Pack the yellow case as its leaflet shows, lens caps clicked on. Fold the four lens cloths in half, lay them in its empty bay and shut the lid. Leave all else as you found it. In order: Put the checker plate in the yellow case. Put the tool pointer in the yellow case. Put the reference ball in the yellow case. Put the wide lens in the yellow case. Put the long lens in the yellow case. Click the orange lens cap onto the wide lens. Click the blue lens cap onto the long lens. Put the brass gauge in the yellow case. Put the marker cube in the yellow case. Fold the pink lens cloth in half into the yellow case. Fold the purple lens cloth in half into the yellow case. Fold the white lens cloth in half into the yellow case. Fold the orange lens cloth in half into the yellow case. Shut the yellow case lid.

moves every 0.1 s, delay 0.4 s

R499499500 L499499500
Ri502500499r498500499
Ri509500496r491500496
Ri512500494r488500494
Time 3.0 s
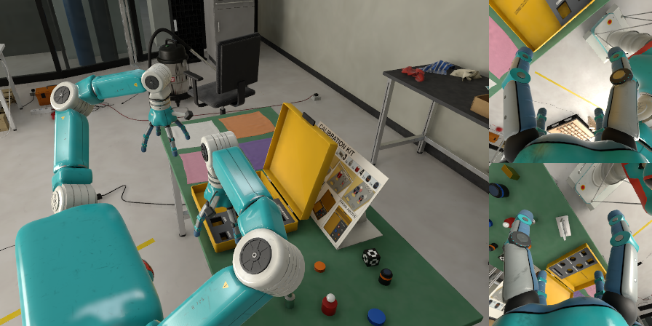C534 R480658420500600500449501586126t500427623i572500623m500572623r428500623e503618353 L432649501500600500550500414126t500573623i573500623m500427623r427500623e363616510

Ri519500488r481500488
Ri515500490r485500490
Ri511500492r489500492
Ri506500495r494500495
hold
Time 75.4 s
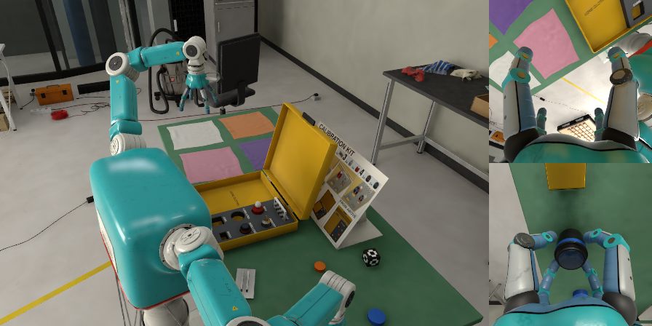C534 R544728382501600500542500591055t500465622i533500622m500533622r467500622e494653334 L451649573500600500551500414126t500573623i573500623m500427623r427500623e382616581

R499499500r505500500
Rt500505500i495500500m500495500r505500500
Rt500505500i495500500m500495500r505500500
Rt500505500i495500500m500495500r505500500
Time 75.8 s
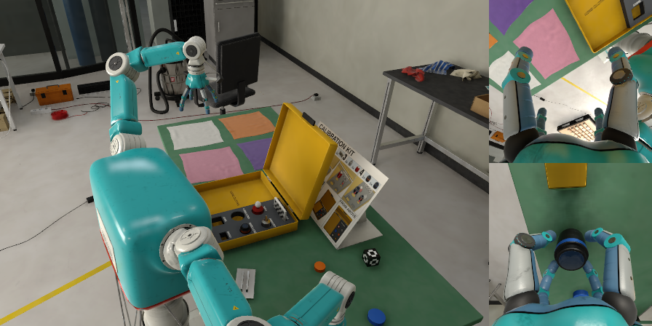C534 R544728382501600500542500591059t500463623i536500623m500536623r464500623e494653334 L451649573500600500551500414126t500573623i573500623m500427623r427500623e382616581

Rt500505500i495500500m500495500r505500500
Rt500500499i500500499m500500501r505500500
Rt500503499i497500499m500497499r503500499
Rt500508498i490500497m500490497r509500497
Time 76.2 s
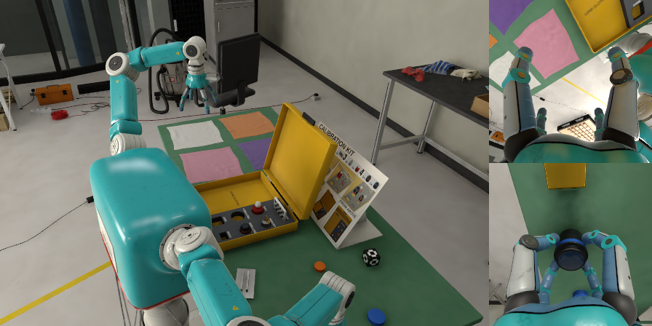C534 R544728382501600500542500591047t500470623i531500623m500530623r470500623e494653334 L451649573500600500551500414126t500573623i573500623m500427623r427500623e382616581

Rt500512496i483500495m500484494r514500495
Rt500513495i481500493m500482493r516500493
Ri482500494r516500494
Ri483500494
hold
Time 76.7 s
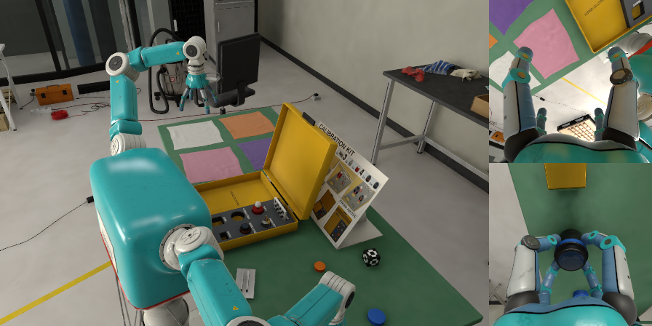C534 R544729382501600500542500591043t500472623i529500623m500529623r473500623e494653334 L451649573500600500551500414126t500573623i573500623m500427623r427500623e382616581

hold
R500492500e498504498
R501485500e497505498
R501477501
R500471501
R500464505
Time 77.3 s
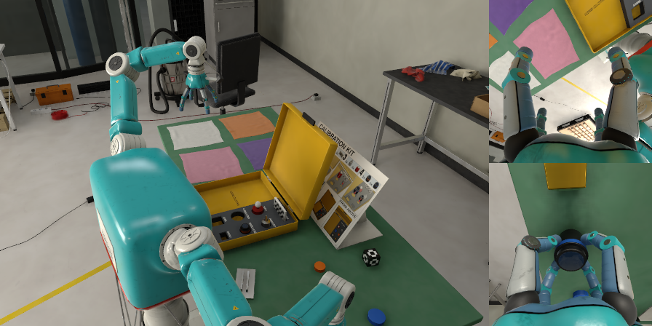C534 R544729382501600500542500591042t500473623i529500623m500528623r473500623e494653334 L451649573500600500551500414126t500573623i573500623m500427623r427500623e382616581

R499462511
R494470524
R490483535
R487492541
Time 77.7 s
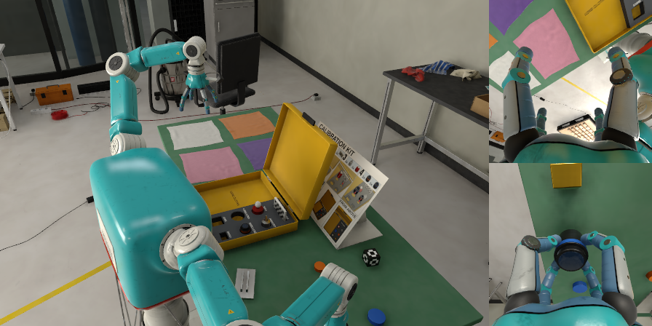C534 R545722382501600500542500591042t500473623i529500623m500528623r473500623e492654333 L451649573500600500551500414126t500573623i573500623m500427623r427500623e382616581

R486495543
R486497543
R486497542
R486497542
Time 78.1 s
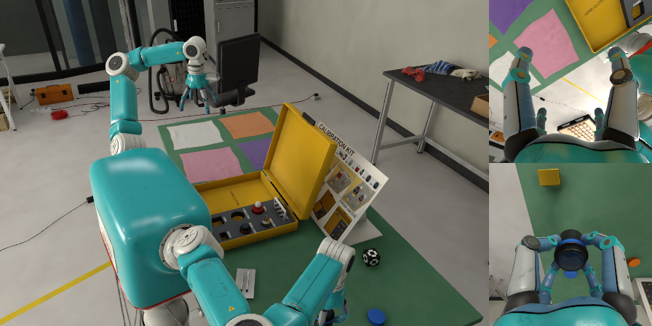C534 R543708391501600500542500591042t500473623i529500623m500528623r473500623e497651335 L451649573500600500551500414126t500573623i573500623m500427623r427500623e382616581

R486496542e527482531
R486496542e526480535
R486496542e525482538
R485497541e523484541
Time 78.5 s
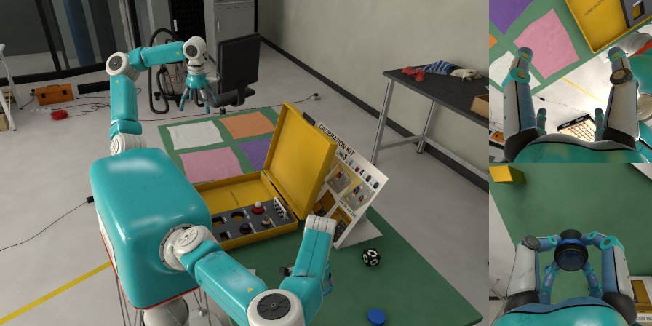C534 R537707410501600500542500591042t500473623i529500623m500528623r473500623e509645344 L451649573500600500551500414126t500573623i573500623m500427623r427500623e382616581

R485497541e520484542
R483497541e517484543
R479497539e514486543
R477497538e511488544
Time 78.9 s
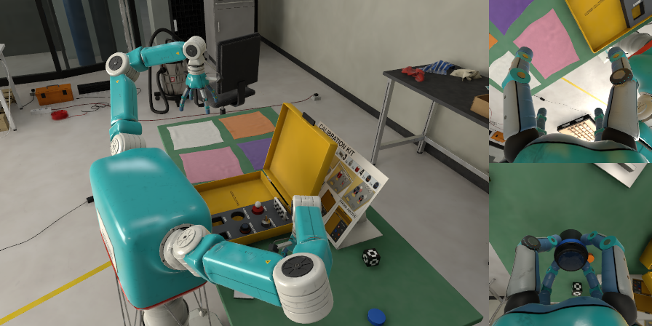C534 R531706428501600499542500591042t500473623i529500623m500528623r473500623e521637358 L451649573500600500551500414126t500573623i573500623m500427623r427500623e382616581

R475498537e508489545
R475498537e505490546
R475498537e502491546
R475498536e499492546
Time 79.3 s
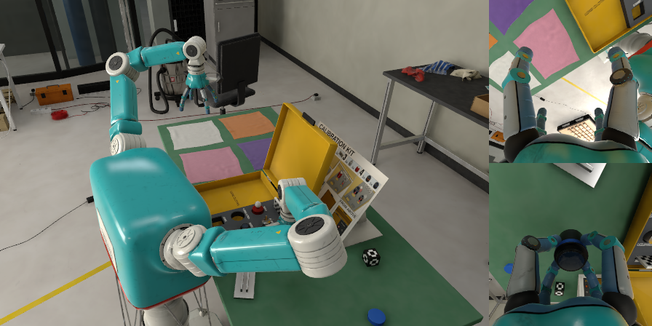C534 R524706446501600499542500591042t500473623i529500623m500528623r473500623e529631377 L451649573500600500551500414126t500573623i573500623m500427623r427500623e382616581

R475498537t500512496m501483493e497494546
R475498537m501483493e495495545
R474499537m501483493e492497545
R475498536m501483494e489498543
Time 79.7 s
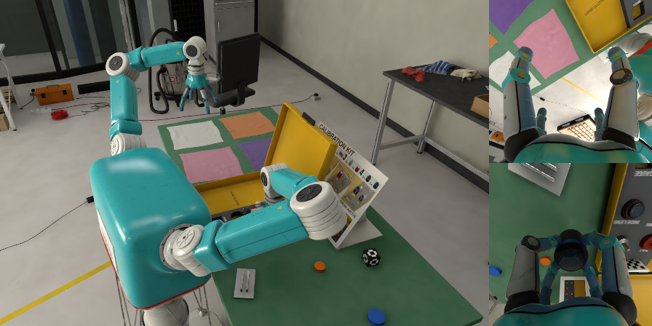C534 R514706462501600499542500591042t500473623i529500623m500528623r473500623e531626397 L451649573500600500551500414126t500573623i573500623m500427623r427500623e382616581

R475498536m501483494e488500541
R475498537m502483494e486501540
R475499536m502483494e484502539
R475500536m502483494e483504537
